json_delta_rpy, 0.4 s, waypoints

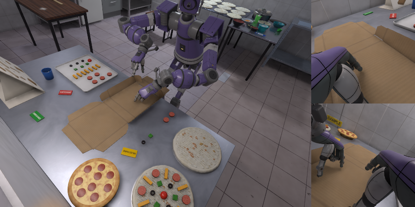R 528 -36 106, 25 22 -94, 95 11 28, 72, tips 15 -12 123, 15 105 124, 6 44 74, -10 40 66. L 618 79 27, -10 -36 -93, -98 21 3, 61, tips 13 8 123, 13 -92 127, 6 -43 74, -10 -40 66. Base. Camera 1192 542 759, -59 -36 -72, -62 77 12

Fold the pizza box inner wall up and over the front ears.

{"right": {"position": {"x": -37.1, "y": 3.5, "z": 0.5}, "rotation": {"roll": 1.2, "pitch": -5.7, "yaw": 3.1}, "thumb": {"thumb_x": -0.1, "thumb_y": 0.5, "thumb_z": 0.5}, "index": {"index_x": -0.1, "index_y": -0.5, "index_z": 0.1}, "middle": {"middle_x": -0.3, "middle_y": 0.0, "middle_z": -0.1}, "ring": {"ring_x": 0.0, "ring_y": 0.1, "ring_z": 0.0}}, "left": {"position": {"x": 5.9, "y": 15.5, "z": 32.0}, "rotation": {"roll": 5.6, "pitch": -2.1, "yaw": -15.9}, "grip": 0.74, "thumb": {"thumb_x": 2.0, "thumb_y": 3.6, "thumb_z": 0.7}, "index": {"index_x": 2.0, "index_y": -12.4, "index_z": -3.1}, "middle": {"middle_x": 0.0, "middle_y": 0.0, "middle_z": 0.1}, "ring": {"ring_x": 0.0, "ring_y": 0.0, "ring_z": -0.7}}, "base": {"forward": -0.1, "left": 0.2, "turn_left": 0.0}}
